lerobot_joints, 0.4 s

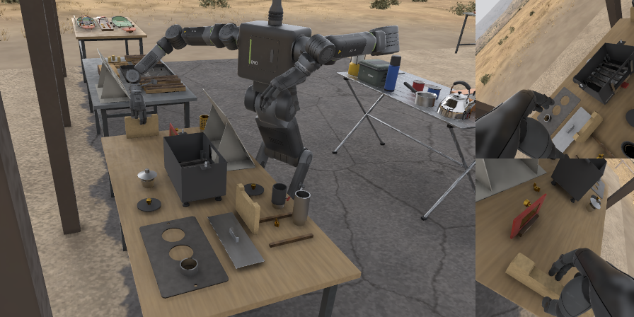R joints 41 83 -83 66 138 -52 -104, 279 -592 97, -10 -17 -98, 49 85 -19, 36, tips 15 21 124, 24 72 126, 7 72 126, -10 40 66, -21 39 60. L joints -36 113 39 99 125 -55 -28, 453 337 445, 0 0 -100, -70 71 0, 96, tips 15 12 123, 21 -106 124, 4 -106 125, -13 -107 122, -28 -104 102. Torso joints 381. Base. Camera 1535 970 883, -72 -53 -45, -61 79 4
{"right_j1.pos": 41.0, "right_j2.pos": 83.2, "right_j3.pos": -83.0, "right_j4.pos": 65.9, "right_j5.pos": 137.7, "right_j6.pos": -51.7, "right_j7.pos": -104.1, "right_grip.pos": 37, "right_thumb_x.pos": 14.9, "right_thumb_y.pos": 21.5, "right_thumb_z.pos": 124.2, "right_index_x.pos": 24.2, "right_index_y.pos": 72.2, "right_index_z.pos": 125.5, "right_middle_x.pos": 6.5, "right_middle_y.pos": 72.2, "right_middle_z.pos": 125.8, "right_ring_x.pos": -9.8, "right_ring_y.pos": 40.1, "right_ring_z.pos": 65.8, "right_little_x.pos": -21.0, "right_little_y.pos": 39.1, "right_little_z.pos": 59.5, "left_j1.pos": -36.0, "left_j2.pos": 112.7, "left_j3.pos": 39.2, "left_j4.pos": 98.8, "left_j5.pos": 124.8, "left_j6.pos": -54.7, "left_j7.pos": -28.5, "left_grip.pos": 100, "left_thumb_x.pos": 15.0, "left_thumb_y.pos": 12.0, "left_thumb_z.pos": 123.1, "left_index_x.pos": 21.1, "left_index_y.pos": -105.7, "left_index_z.pos": 124.2, "left_middle_x.pos": 4.0, "left_middle_y.pos": -106.2, "left_middle_z.pos": 125.3, "left_ring_x.pos": -12.6, "left_ring_y.pos": -106.9, "left_ring_z.pos": 121.5, "left_little_x.pos": -28.2, "left_little_y.pos": -104.4, "left_little_z.pos": 102.2, "t1.pos": 380.5, "forward.pos": 0.0, "left.pos": 0.0, "turn_left.pos": 0.0}

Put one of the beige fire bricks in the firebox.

{"right_j1.pos": 41.1, "right_j2.pos": 83.3, "right_j3.pos": -83.0, "right_j4.pos": 66.0, "right_j5.pos": 137.7, "right_j6.pos": -51.7, "right_j7.pos": -104.0, "right_grip.pos": 25, "right_thumb_x.pos": 14.9, "right_thumb_y.pos": 27.5, "right_thumb_z.pos": 124.2, "right_index_x.pos": 24.2, "right_index_y.pos": 66.2, "right_index_z.pos": 125.5, "right_middle_x.pos": 6.5, "right_middle_y.pos": 66.2, "right_middle_z.pos": 124.8, "right_ring_x.pos": -9.8, "right_ring_y.pos": 40.1, "right_ring_z.pos": 65.9, "right_little_x.pos": -21.6, "right_little_y.pos": 39.1, "right_little_z.pos": 59.8, "left_j1.pos": -36.0, "left_j2.pos": 112.7, "left_j3.pos": 39.2, "left_j4.pos": 98.8, "left_j5.pos": 124.8, "left_j6.pos": -54.7, "left_j7.pos": -28.5, "left_grip.pos": 100, "left_thumb_x.pos": 15.0, "left_thumb_y.pos": 12.0, "left_thumb_z.pos": 123.1, "left_index_x.pos": 21.1, "left_index_y.pos": -105.7, "left_index_z.pos": 124.2, "left_middle_x.pos": 4.0, "left_middle_y.pos": -106.2, "left_middle_z.pos": 125.3, "left_ring_x.pos": -12.6, "left_ring_y.pos": -106.9, "left_ring_z.pos": 121.5, "left_little_x.pos": -28.2, "left_little_y.pos": -104.4, "left_little_z.pos": 102.2, "t1.pos": 380.6, "forward.pos": 0.0, "left.pos": 0.0, "turn_left.pos": 0.0}
